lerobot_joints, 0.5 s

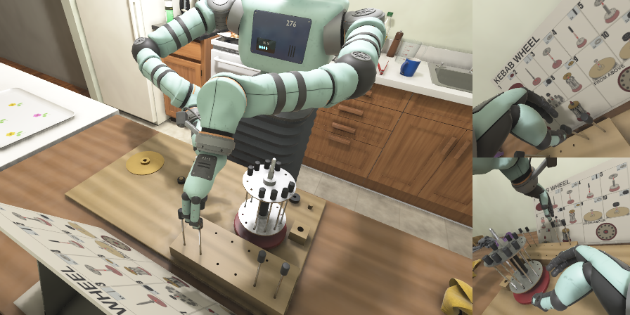R joints 56 42 -67 103 -146 30 -79, 474 42 144, -15 88 -45, 98 8 -18, 40, tips 13 13 105, 18 66 105, 3 66 105. L joints 83 26 -67 51 74 -82 85, 679 109 179, 0 0 -100, -96 -26 0, 22, tips 12 -22 104, 17 -56 105, 3 -57 106. Torso joints 342. Base. Camera 914 286 541, -71 -34 -62, -48 87 7
{"right_j1.pos": 55.7, "right_j2.pos": 42.3, "right_j3.pos": -67.0, "right_j4.pos": 103.3, "right_j5.pos": -145.9, "right_j6.pos": 30.1, "right_j7.pos": -79.4, "right_grip.pos": 50, "right_thumb_x.pos": 13.0, "right_thumb_y.pos": 12.7, "right_thumb_z.pos": 104.9, "right_index_x.pos": 18.1, "right_index_y.pos": 65.8, "right_index_z.pos": 105.4, "right_middle_x.pos": 3.3, "right_middle_y.pos": 65.6, "right_middle_z.pos": 105.5, "left_j1.pos": 82.7, "left_j2.pos": 25.7, "left_j3.pos": -66.9, "left_j4.pos": 50.9, "left_j5.pos": 73.8, "left_j6.pos": -82.3, "left_j7.pos": 85.4, "left_grip.pos": 27, "left_thumb_x.pos": 12.3, "left_thumb_y.pos": -22.3, "left_thumb_z.pos": 104.4, "left_index_x.pos": 17.4, "left_index_y.pos": -56.3, "left_index_z.pos": 105.3, "left_middle_x.pos": 3.2, "left_middle_y.pos": -57.2, "left_middle_z.pos": 105.8, "t1.pos": 341.7, "forward.pos": 0.0, "left.pos": 0.0, "turn_left.pos": 0.0}

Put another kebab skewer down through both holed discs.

{"right_j1.pos": 55.7, "right_j2.pos": 42.3, "right_j3.pos": -67.1, "right_j4.pos": 103.2, "right_j5.pos": -145.9, "right_j6.pos": 30.0, "right_j7.pos": -79.4, "right_grip.pos": 50, "right_thumb_x.pos": 13.1, "right_thumb_y.pos": 12.8, "right_thumb_z.pos": 104.9, "right_index_x.pos": 18.1, "right_index_y.pos": 66.4, "right_index_z.pos": 105.5, "right_middle_x.pos": 3.4, "right_middle_y.pos": 65.6, "right_middle_z.pos": 105.4, "left_j1.pos": 82.3, "left_j2.pos": 25.5, "left_j3.pos": -67.1, "left_j4.pos": 50.8, "left_j5.pos": 73.1, "left_j6.pos": -81.6, "left_j7.pos": 85.5, "left_grip.pos": 27, "left_thumb_x.pos": 12.4, "left_thumb_y.pos": -22.0, "left_thumb_z.pos": 104.4, "left_index_x.pos": 17.4, "left_index_y.pos": -56.3, "left_index_z.pos": 105.4, "left_middle_x.pos": 3.3, "left_middle_y.pos": -57.2, "left_middle_z.pos": 105.7, "t1.pos": 341.7, "forward.pos": 0.0, "left.pos": -0.1, "turn_left.pos": 0.0}
